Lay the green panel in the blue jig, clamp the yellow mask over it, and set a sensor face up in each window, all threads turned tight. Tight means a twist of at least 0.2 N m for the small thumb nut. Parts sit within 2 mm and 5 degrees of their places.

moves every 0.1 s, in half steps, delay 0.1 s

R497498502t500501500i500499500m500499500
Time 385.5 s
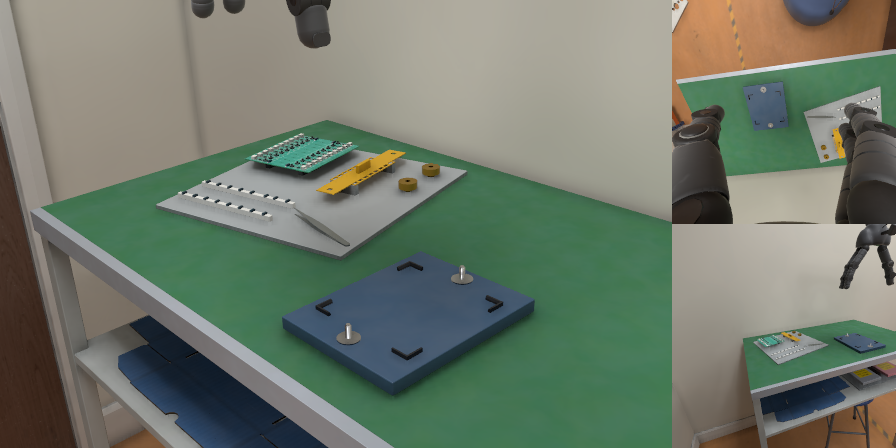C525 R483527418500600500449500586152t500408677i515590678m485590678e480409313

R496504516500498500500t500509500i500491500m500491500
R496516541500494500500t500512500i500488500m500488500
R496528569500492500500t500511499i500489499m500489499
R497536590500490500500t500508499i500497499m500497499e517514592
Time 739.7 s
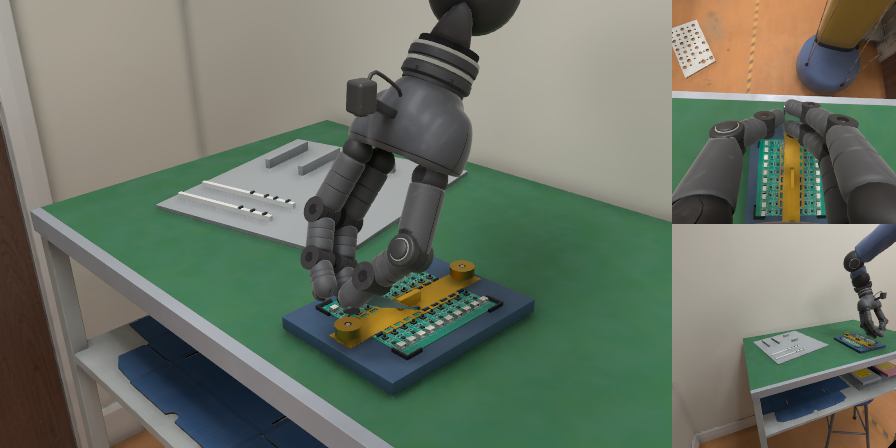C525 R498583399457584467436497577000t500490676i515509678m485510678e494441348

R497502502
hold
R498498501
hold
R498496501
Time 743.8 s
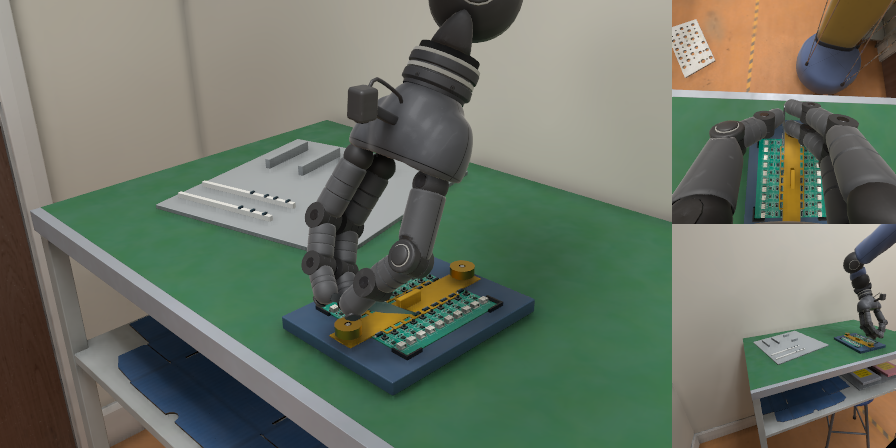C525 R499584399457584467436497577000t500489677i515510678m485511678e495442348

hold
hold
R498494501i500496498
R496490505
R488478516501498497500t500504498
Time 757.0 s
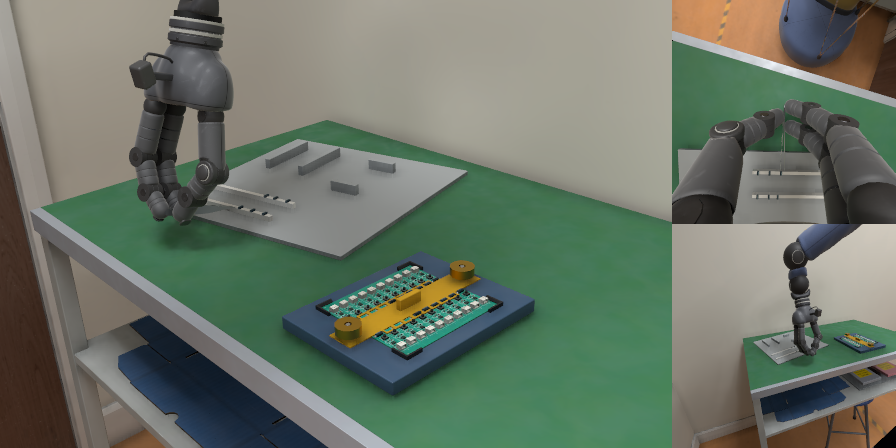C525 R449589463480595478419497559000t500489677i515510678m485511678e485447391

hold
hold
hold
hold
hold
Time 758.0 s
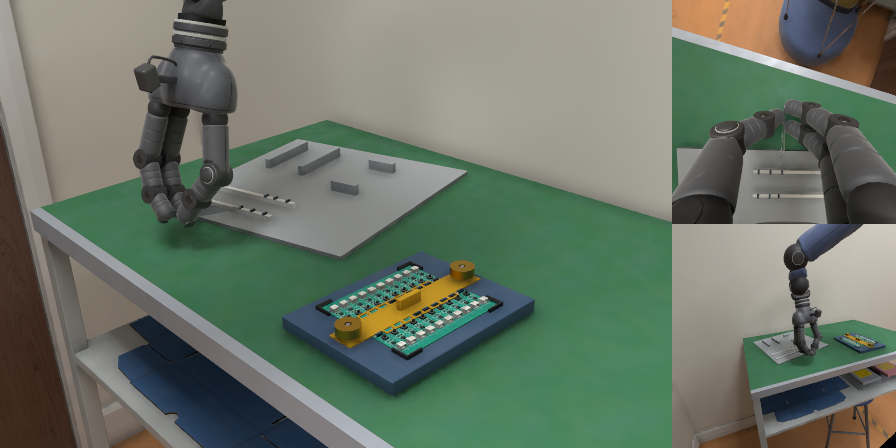C525 R451590464480596478420497559000t500489677i515510678m485511678e485448391

R497504502
hold
hold
hold
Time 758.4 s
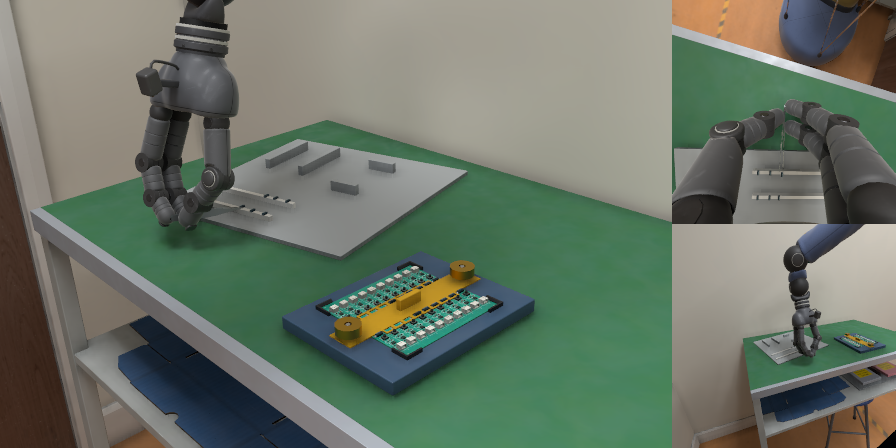C525 R451591464480596478420497559000t500489677i515510678m485511678e485448391

hold
hold
hold
hold
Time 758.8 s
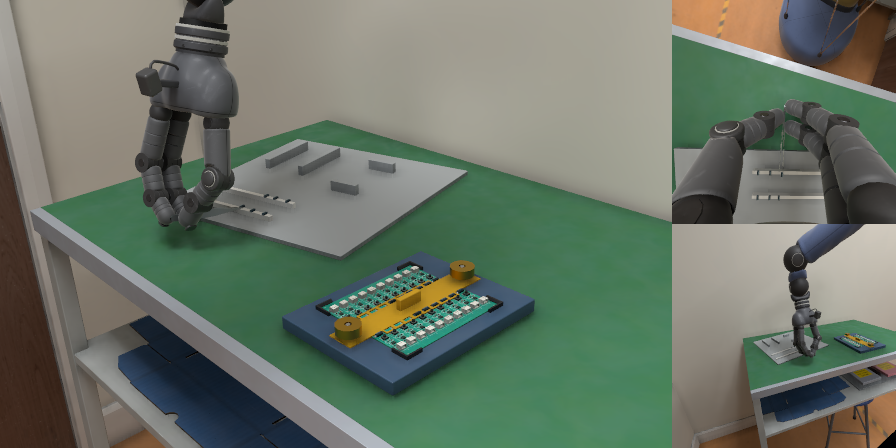C525 R451591464480596478420497559000t500489677i515510678m485511678e485448391

Rm500497499
R497496499t500504498
R497492499
R497490499
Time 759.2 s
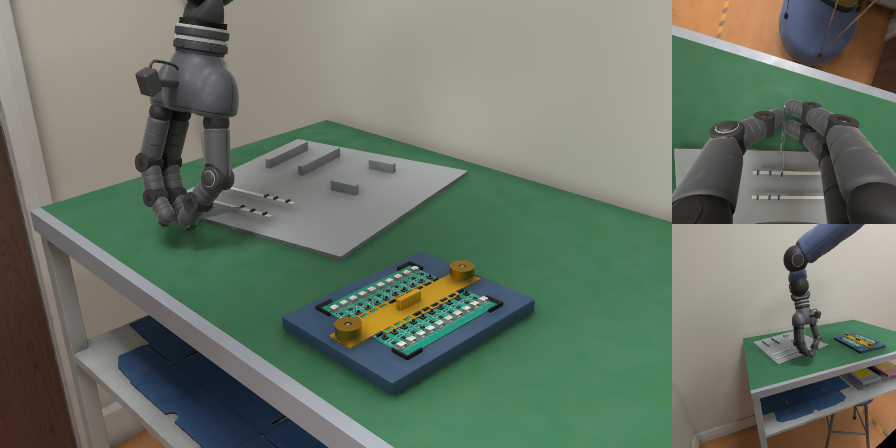C525 R451591464480596478420497559000t500489677i515510678m485511678e485448391

R497490499
R496490500
R493492500
R490496499500502500500
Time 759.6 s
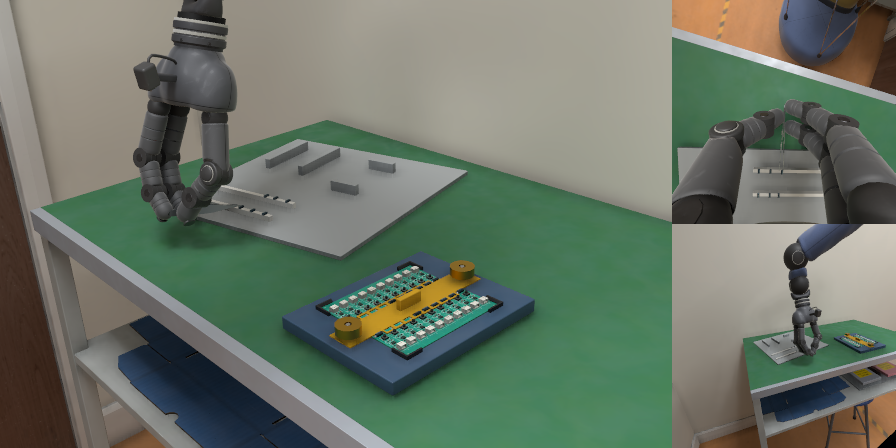C525 R450589464480596478420497559000t500489677i515510678m485511678e485447391

hold
R496500500500502500500
hold
hold
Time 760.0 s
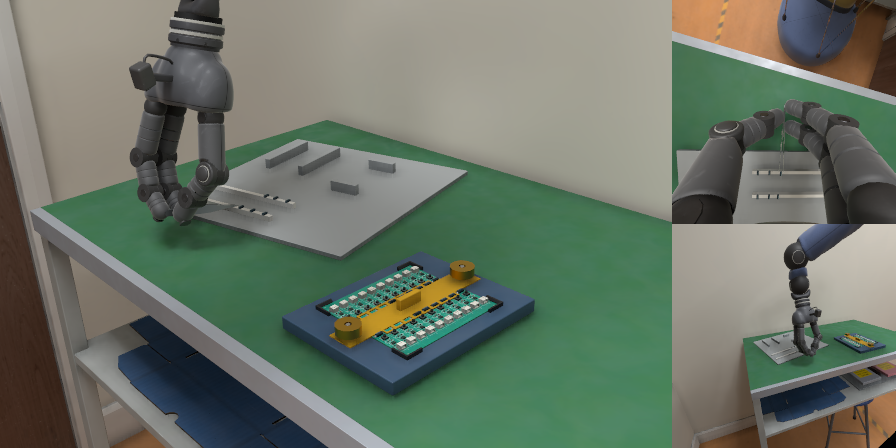C525 R449589464480596479420497560000t500489677i515510678m485511678e486448390

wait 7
R500498504
R502500508
R502502508
R500502504
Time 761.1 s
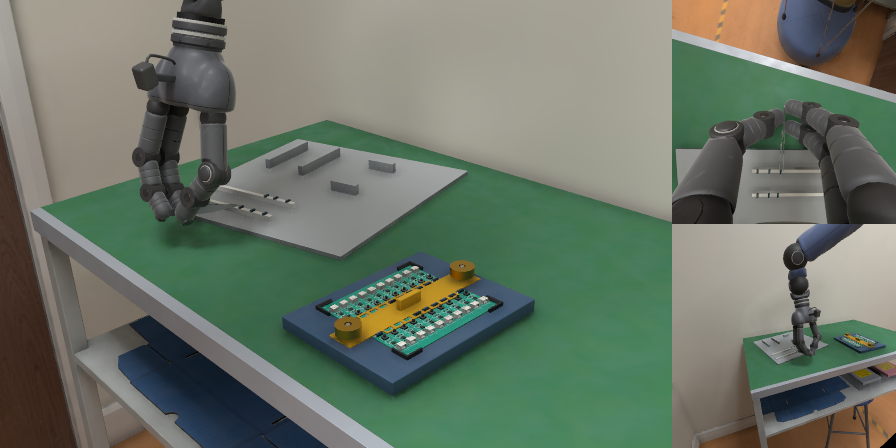C525 R450590465480596479420497560000t500489677i515510678m485511678e485448391

R499504503
R498504501
hold
hold
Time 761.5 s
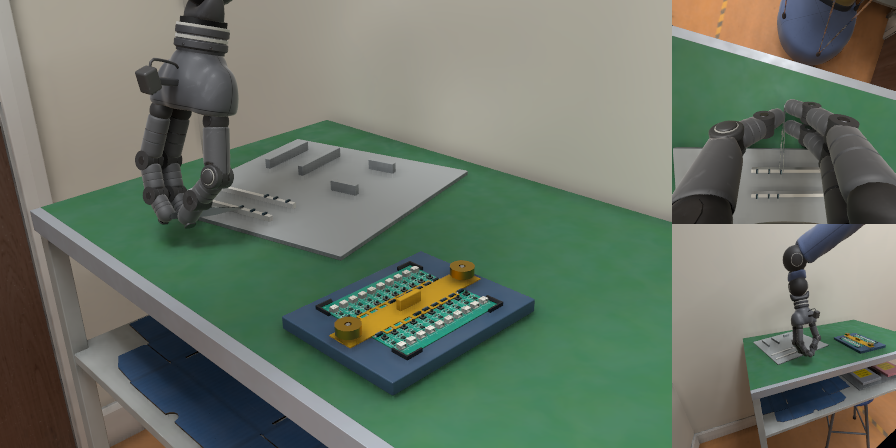C525 R450591465480596478420497560000t500489677i515510678m485511678e485449392

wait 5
R497500499
hold
R498500501
hold
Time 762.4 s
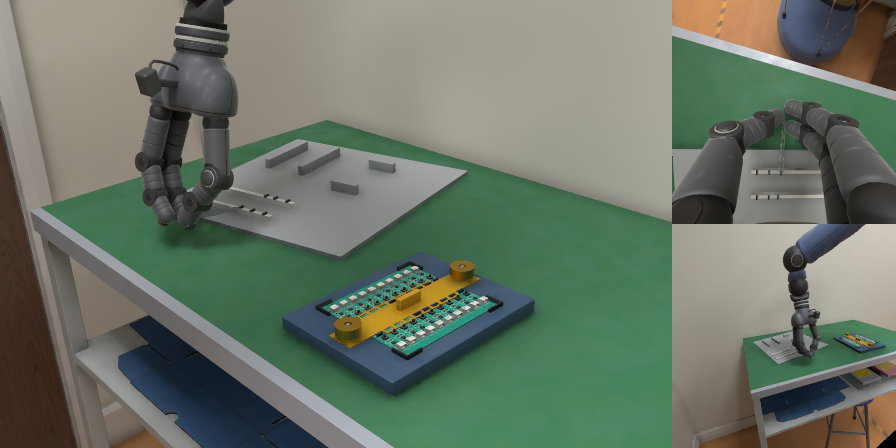C525 R450591465480596479420497560000t500489677i515510678m485511678e485449392

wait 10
Rt500506498i500495499m500496499
Rt500510496i500492497m500493497
Rt500515493i500488495m500489495
Rt500516492i500487494m500488494
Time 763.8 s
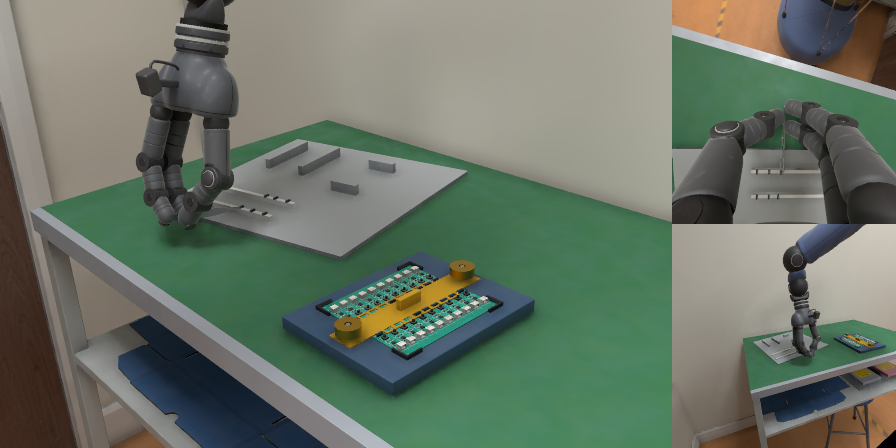C525 R450591465480596479420497560000t500490677i515510678m485510678e485449392

Rm500488495
Rt500515493
hold
R497496499
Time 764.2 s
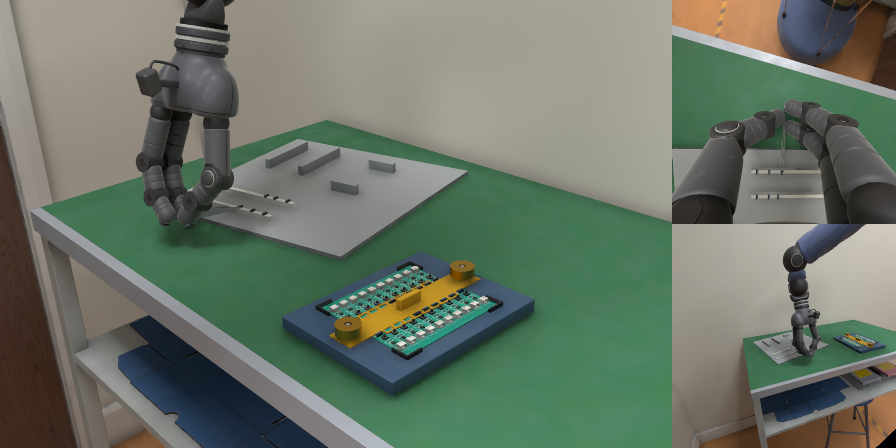C525 R450591465480596479420497560000t500491676i515510678m485510677e485449392

R497492499e498492501
R497484499
R497464499
R501444495
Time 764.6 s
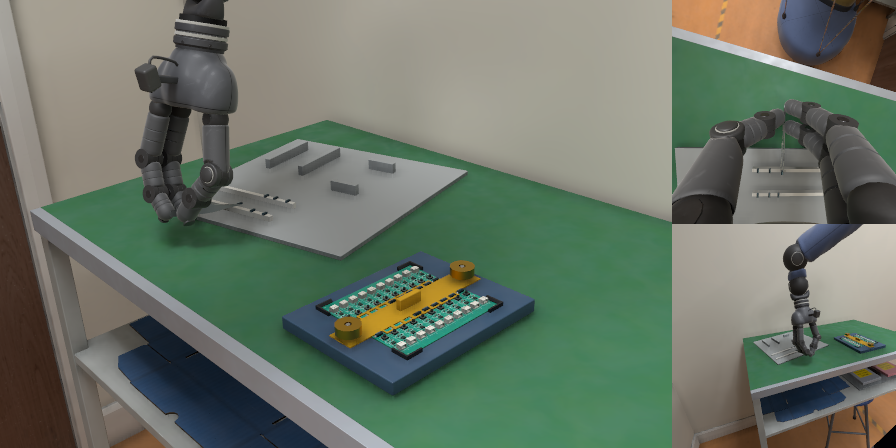C525 R450588465480596479420497560000t500491676i515510678m485510677e485446391

R518434471497502502500
R535440445493506504500
R552462423492508507500e518474432
R560486412492510507500e520488431
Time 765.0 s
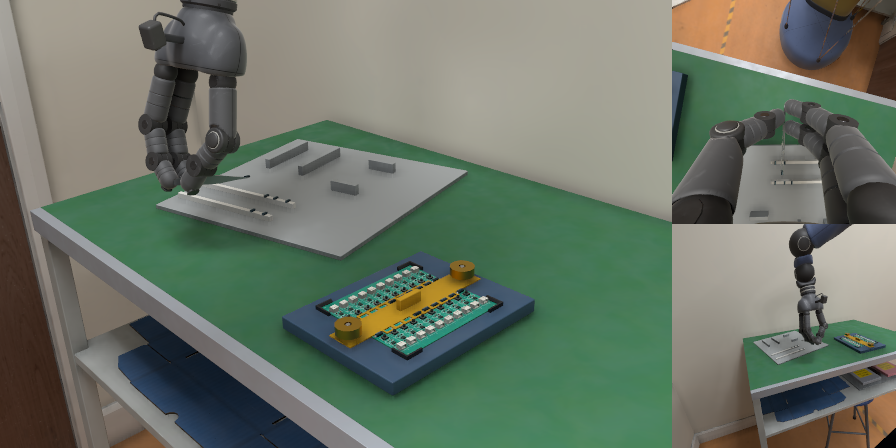C525 R457577455477594476422497563000t500491676i515510678m485510677e487439379

R562498408491510508500e519498433
R560498409490508506500e518504439
R560498409490508506500e516504440
R562496408490508506500e512498442
